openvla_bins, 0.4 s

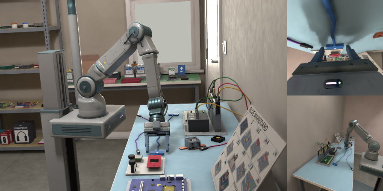R 57 227 1518, -1 82 -57, 100 -4 -8, 73. Base. Camera 571, -5 -98 -22

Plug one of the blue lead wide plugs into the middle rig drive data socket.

128 132 129 128 128 128 170 128 128 128
